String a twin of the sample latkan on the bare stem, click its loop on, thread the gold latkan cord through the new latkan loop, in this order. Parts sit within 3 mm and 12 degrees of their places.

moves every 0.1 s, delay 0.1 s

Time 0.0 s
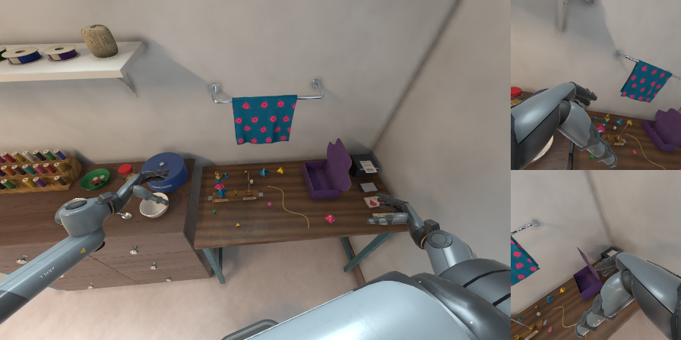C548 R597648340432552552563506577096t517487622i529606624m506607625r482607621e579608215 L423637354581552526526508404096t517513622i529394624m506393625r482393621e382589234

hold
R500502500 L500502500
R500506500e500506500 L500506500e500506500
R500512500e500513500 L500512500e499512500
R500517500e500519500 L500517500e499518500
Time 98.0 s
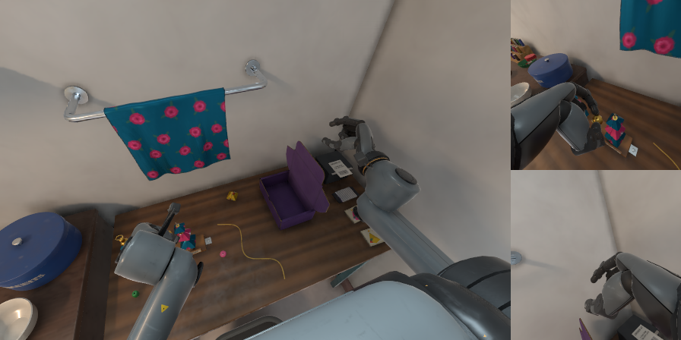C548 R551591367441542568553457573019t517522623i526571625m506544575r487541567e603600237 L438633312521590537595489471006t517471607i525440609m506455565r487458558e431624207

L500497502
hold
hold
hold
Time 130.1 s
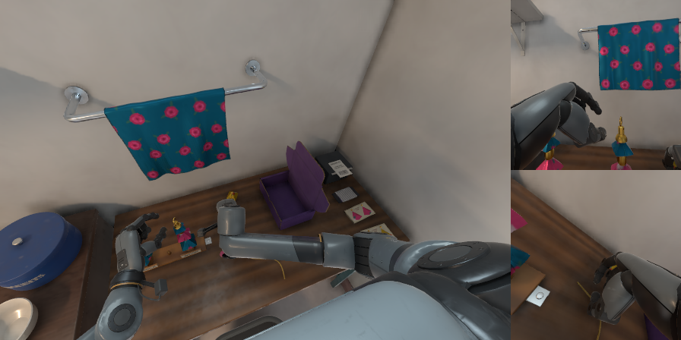C548 R470674341499600500472500596006t517531607i525562608m506544575r487540567e565616292 L432630317521553582559560446014t516475623i525433625m506456575r487459566e387592197

R499514499
R499511500
R500508500
R500504500
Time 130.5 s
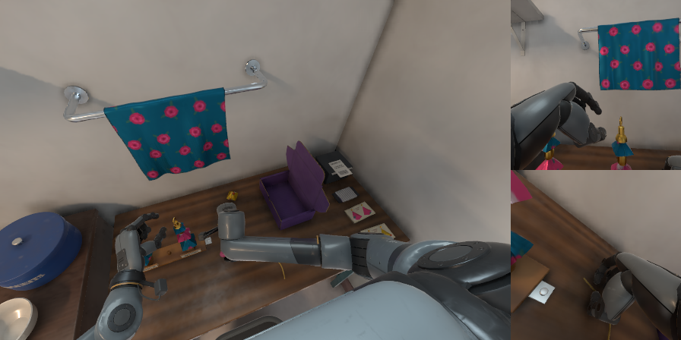C548 R469679341499600500471500596006t517531607i525562608m506544575r487540567e563616292 L432630317521553582559560446014t516475623i525433625m506456575r487459566e387592197

hold
Rt500499501i500500501
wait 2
R501503499t500504501i500496501
R502502499
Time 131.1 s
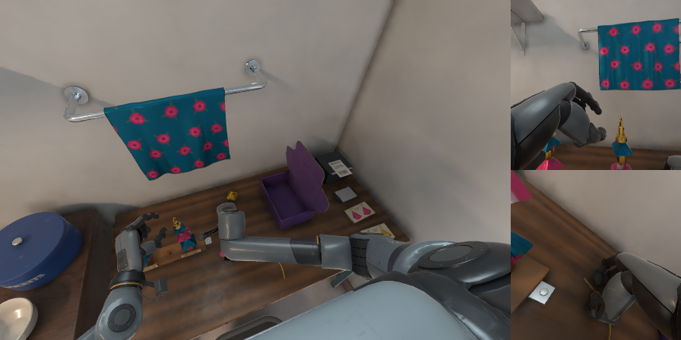C548 R469679341499600500471500596006t517531607i525561608m506544575r487540567e563616292 L432630317521553582559560446014t516475623i525433625m506456575r487459566e387592197

Ri500496501
R502502500t500503500i500495500
Ri500495500
Rt500503500i500495500
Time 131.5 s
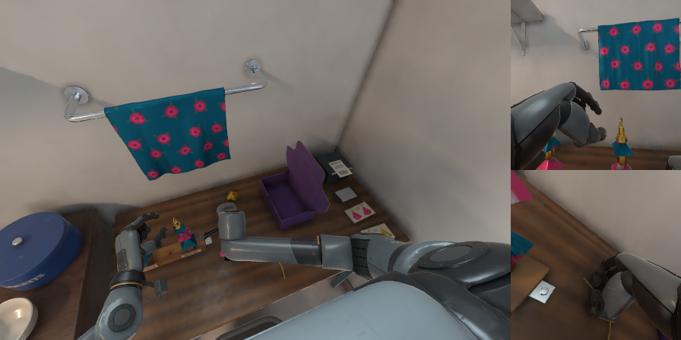C548 R470679341499600500471500596000t517535607i525556609m506544575r487540567e563616292 L432630317521553582559560446014t516475623i525433625m506456575r487459566e387592197

Rt500503500i500496500
Ri500496500
Rt500503501i500496500
Rt500503501i500496500
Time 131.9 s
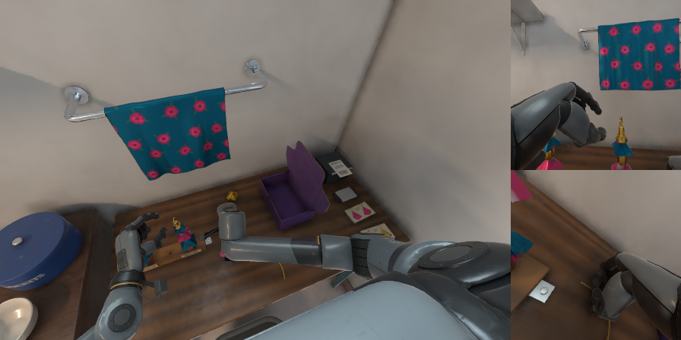C548 R470679341499600500471500596000t518538607i524551608m506544575r487540567e564616292 L432630317521553582559560446014t516475623i525433625m506456575r487459566e387592197

Rt500504500
R501502500t500504500i500497499
Rt500501499i500498498
Rt501504498i500495497m500500498r500501498
Rt500504498m500500497r500500497
Rm500500497
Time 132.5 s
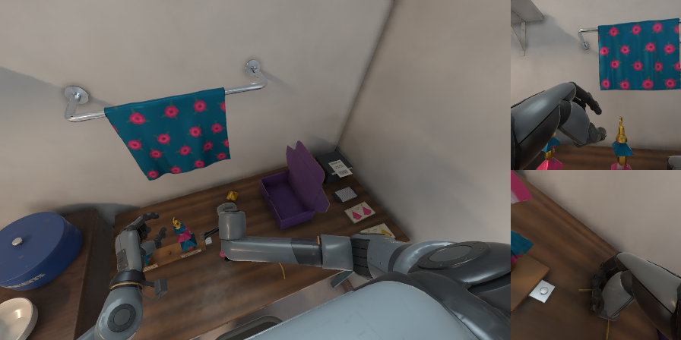C548 R470679341499600500471500596000t518538608i524550609m506544574r487540566e564616292 L432630317521553582559560446014t516475623i525433625m506456575r487459566e387592197

Rm500500497r500500497 L500500500
Rm500500497r500500497
R501501500m500500497r500500497
R501497500m500500497r500500497
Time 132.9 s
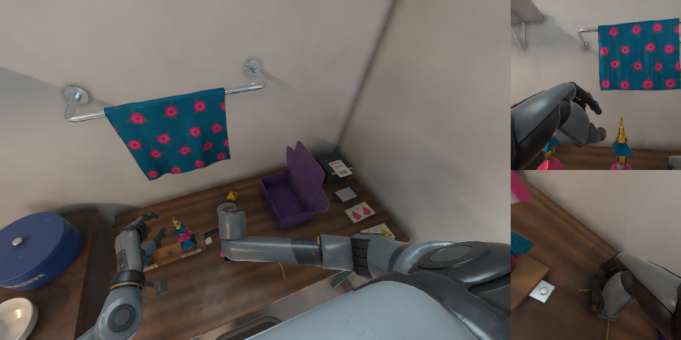C548 R470679341499600500471500596000t518538608i524550609m506544570r487540562e564616292 L432630317521553582559560446014t516475623i525433625m506456575r487459566e387592197

R501491500m500500497
R500485500m500500497r500501498
R500482499m500501498
R499477498499501501500r500501499
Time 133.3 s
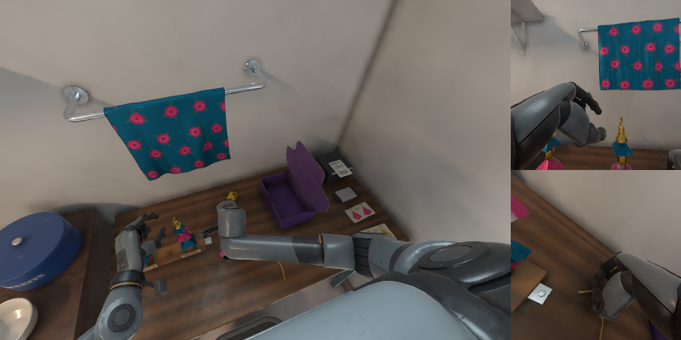C548 R470674341499600500472500596000t517538608i524549609m506544566r487541559e564616292 L432630317521553582559560446014t516475623i525433625m506456575r487459566e387592197

R498473498499504502500r500501499
R496472494497508504500r500501499e498500500
R494471489496512506500
R492472488495514507500
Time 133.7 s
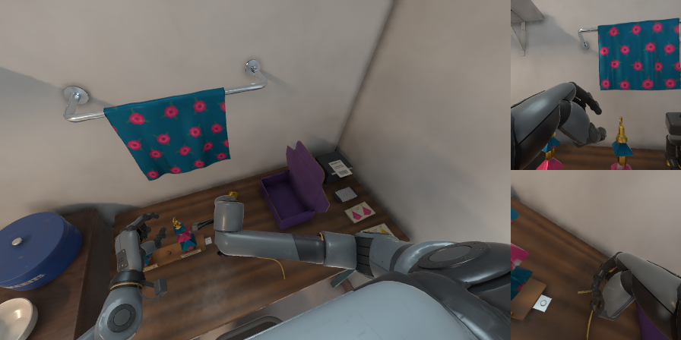C548 R469663339494600497480502598000t517538608i524549609m506545565r487542558e565616292 L432630317521553582559560446014t516475623i525433625m506456575r487459566e387592197

R492474487495515507500
R492474487495515507500
R492474487495515508500
R491474487495514508500
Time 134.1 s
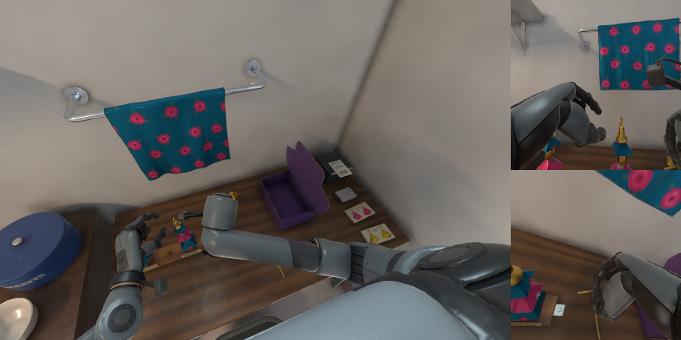C548 R465651333481598492502508600000t517538608i524549609m506545565r487542558e560619287 L432630317521553582559560446014t516475623i525433625m506456575r487459566e387592197

R491474487495515508500e483505492
R492475487495515507500
R492475487495514507500
R491475487495514507500e484501500
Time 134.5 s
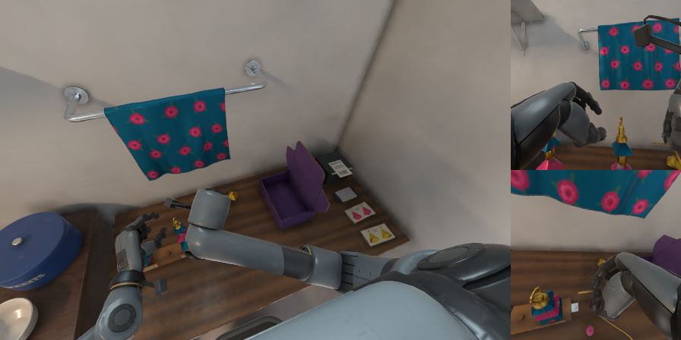C548 R461639327467594490522518596000t517538608i524549609m506545565r487542558e553622283 L432630317521553582559560446014t516475623i525433625m506456575r487459566e387592197

R490477488495513507500e489496512
R488485492497508504500e491494516
R487494496499503502500e490495510
R491499498e493498504
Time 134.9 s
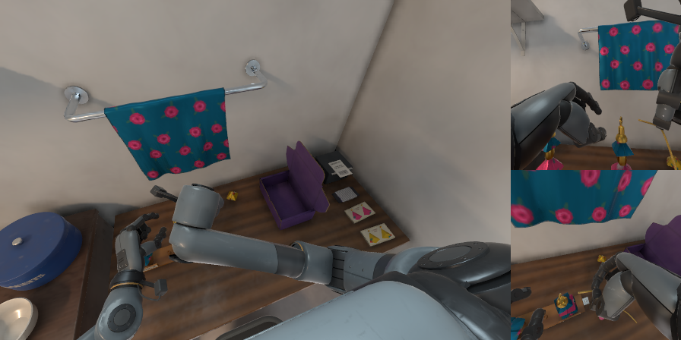C548 R456631323458590491535525590000t517538608i524549609m506545565r487542558e548621286 L432630317521553582559560446014t516475623i525433625m506456575r487459566e387592197

hold
hold
hold
hold
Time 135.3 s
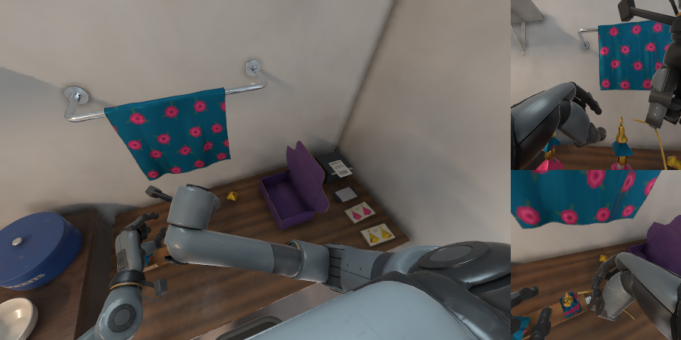C548 R454631323458590491535526590000t517538608i524549609m506545565r487542558e546620287 L432630317521553582559560446014t516475623i525433625m506456575r487459566e387592197

R500500500
hold
hold
hold
R497502498e499498503
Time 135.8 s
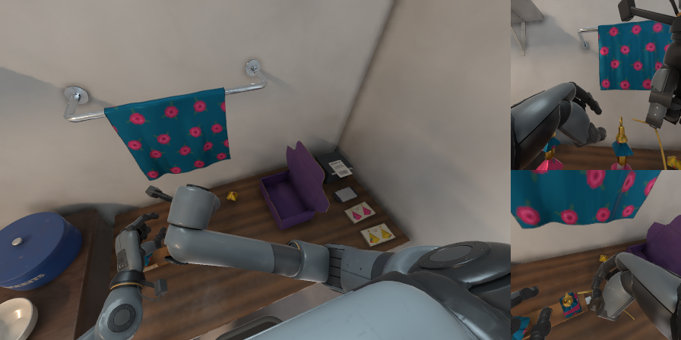C548 R455631323458590491535526590000t517538608i524549609m506545565r487542558e546620287 L432630317521553582559560446014t516475623i525433625m506456575r487459566e387592197

R494504497e498497506
R492503497e497496508 L502499501
R492501497e496496509 L505499501
R493500498e496495509 L506499501
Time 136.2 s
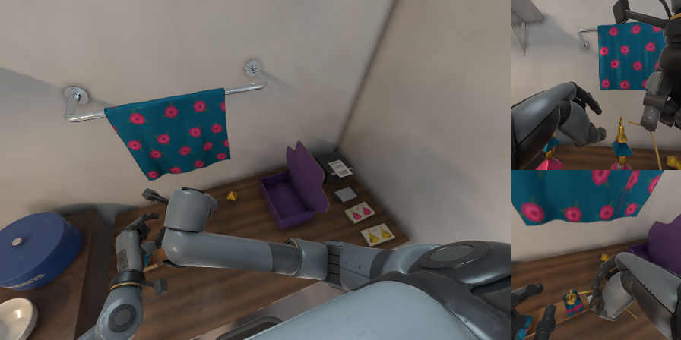C548 R452632322458590491535526590000t517538608i524549609m506545565r487542558e546619289 L432630317521553582559560446014t516475623i525433625m506456575r487459566e387593197

R493499498e496495509 L506499501
R493498498e495495509 L506498502
R493498498e495495509 L506498502
R492498499e494494509 L506499501
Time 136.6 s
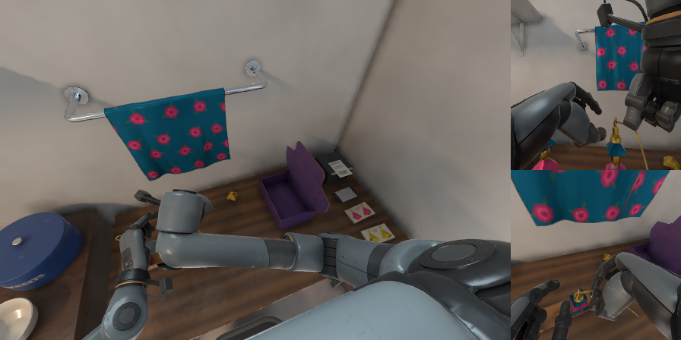C548 R449632321458590491535525590000t517538608i524549609m506545565r487542558e544617293 L435629317521553582559560446014t516475623i525433625m506456575r487459566e388595198

R492498499e494494509 L506499501
R492498498e494494509 L506499501
R493498499e495495508 L505499501
Re497497505 L503500501
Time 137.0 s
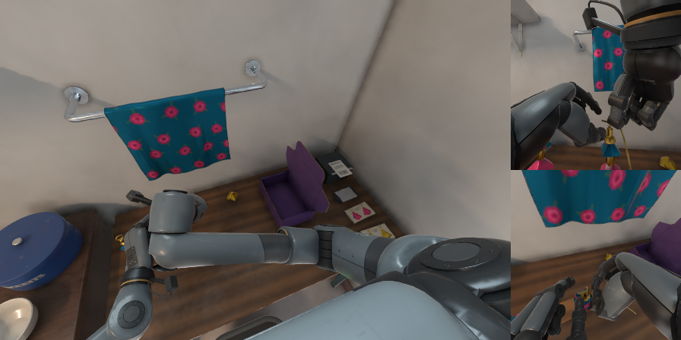C548 R446631320458590491535525590000t517538608i524549609m506545565r487542558e541615297 L437629318521553582559560446014t516475623i525433625m506456575r487459566e389597198

R499500500
hold
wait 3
Lt500495500i499506500
L500499500
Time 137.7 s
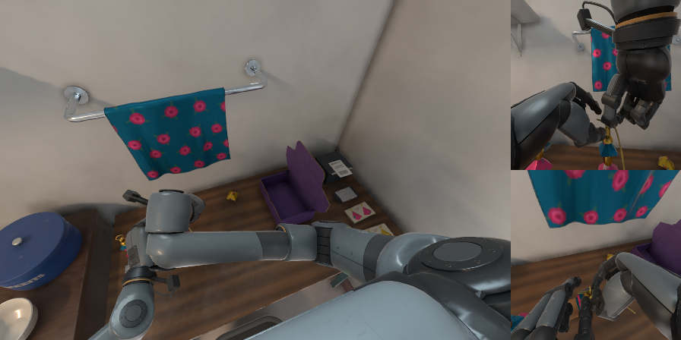C548 R445631320458590491535526590000t517538608i524549609m506545565r487542558e541614298 L438629318521553582559560446014t516475623i525433625m506456575r487459566e390597199

Li499506499
Lt500496500i499507499
Lt500496500
Lt500496500
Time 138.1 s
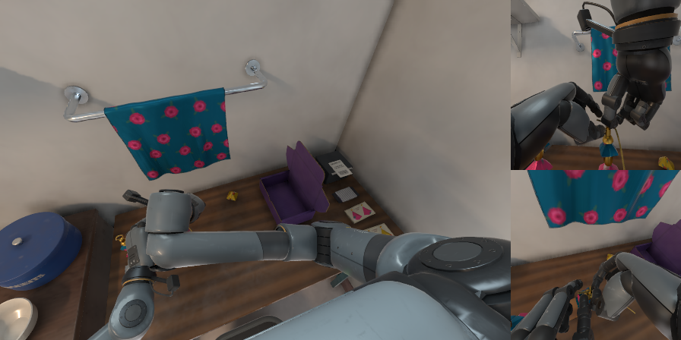C548 R445631320458590491535526590000t517538608i524549609m506545565r487542558e541614298 L438629318521553582559560446006t517470623i525440625m506456575r487459566e390597199

Lt500496500i499504500
Lt500496500
Lt500496500i499504500
Lt500496500i499504500
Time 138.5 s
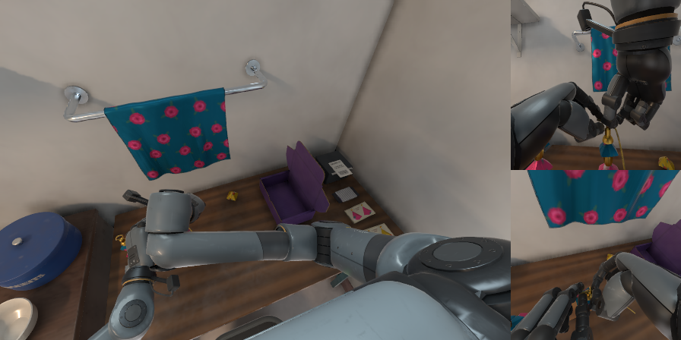C548 R445631320458590491535526590000t517538608i524549609m506545565r487542558e541614298 L438629318521553582559560446000t517465623i524446625m506456575r487459566e390597199

Lt500496500i499504500
Lt500495500i499505499
Lt500494500
Lt500493499i499505498
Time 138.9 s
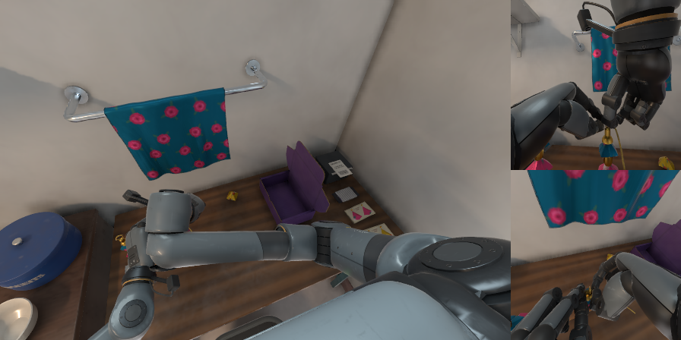C548 R445631320458590491535526590000t517538608i524549609m506545565r487542558e541614298 L438629318521553582559560446000t516462624i524448625m506456575r487459566e390597199

Lt501492499
Lt501494498i500505498
Lt501491497i499509497m500500498r500500499
Lt502488495i499513495m500500497r500500497
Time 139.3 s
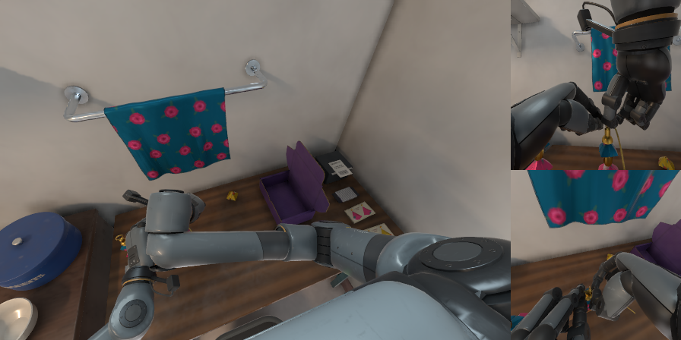C548 R445631320458590491535526590000t517538608i524549609m506545565r487542558e541614298 L438629318521553582559560446000t516459624i524449625m506456575r487459566e390597199

Li499513495
Lm500500497r500500497
Lm500500497r500500497
Lm500500497
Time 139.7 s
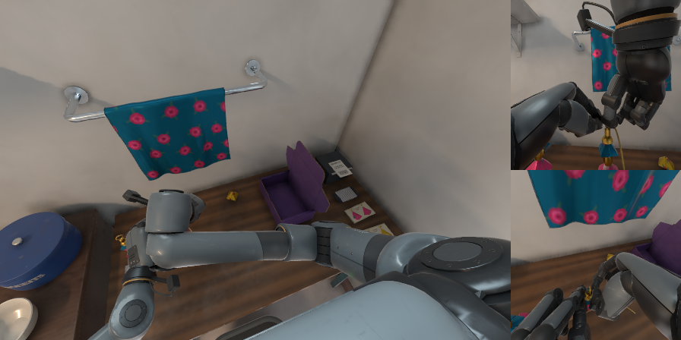C548 R445631320458590491535526590000t517538608i524549609m506545565r487542558e541614298 L438629318521553582559560446000t515459623i524451624m506456572r487459563e390597199

Lm500500497r500500497
Lm500500497r500500497
Lm500500497
Lm500500497r500499498
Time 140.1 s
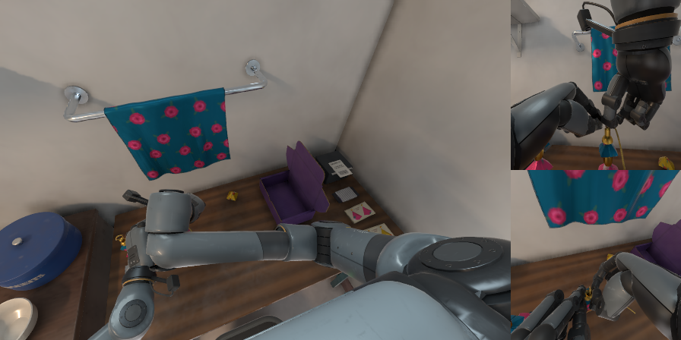C548 R445631320458590491535526590000t517538608i524549609m506545565r487542558e541614298 L438629318521553582559560446000t515459623i524452624m506456568r487459560e390597199

Lm500500497r500499498
hold
Lm500499498r500499499
Rt501503498i500498497r500500501
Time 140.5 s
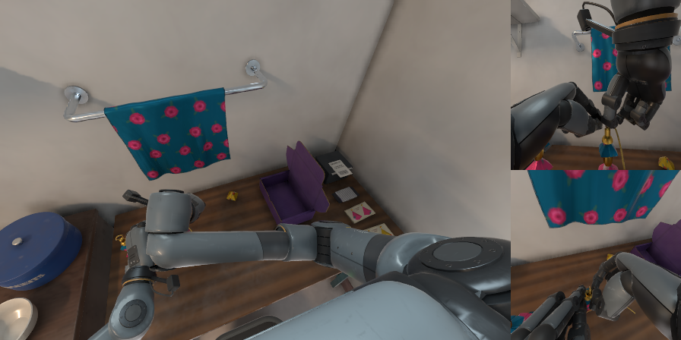C548 R445631320458590491535526590000t517538608i524549609m506545565r487542558e541614298 L438629318521553582559560446000t515459623i524452624m506456564r487458557e390597199

Rt500497499i500506499m500499504r500499504
Rt500490501i501515500m500499508r500499505
Rt500487501i502517501m500499508r500499506
Rm500500506r500499505
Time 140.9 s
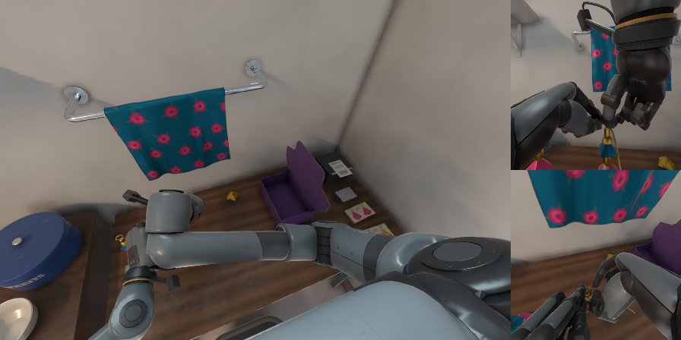C548 R445631320458590491535526590002t517533608i525558609m506544571r487541562e541614298 L438629318521553582559560446000t514459623i524452624m506455563r486458557e390597199

Rr500499504
hold
Rr500500501
hold
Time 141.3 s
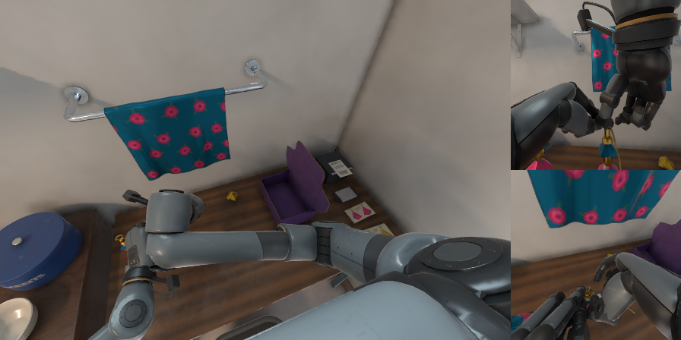C548 R445631320458590491535526590014t517526608i526567609m506544575r487540566e541614298 L438629318521553582559560446000t514459623i524452624m506455563r486458557e390597199

R500499500t500500499
R502497500
R505493501
R508491501 L497500500
R510490500 L493500499
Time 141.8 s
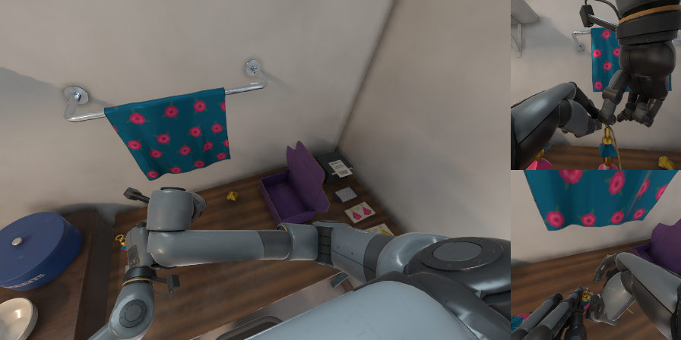C548 R446629320458590491535526590014t517526607i526567609m506544575r487540567e541614298 L438629318521553582559560446000t514459623i524452624m506455563r486458557e390597199

R512492499 L489500497
R516493497 L488499496
R520495494 L489499493498500501500
R522497493 L491500488495500502500
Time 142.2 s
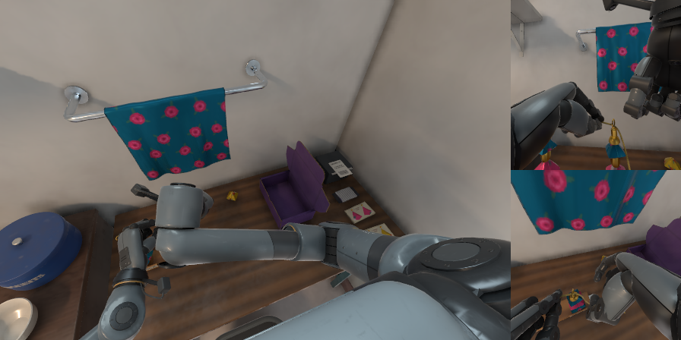C548 R452626319458590491535526590014t517526607i526567609m506544575r487540567e545615297 L433629317521554582559559446000t514459623i524452624m506455563r486458557e388594197

R522497492e519501497 L493500484493500502500e491479492
R523497492 L494499482492500502500
R522498492 L495499481491500502500
R522498493 L496501481491500502500
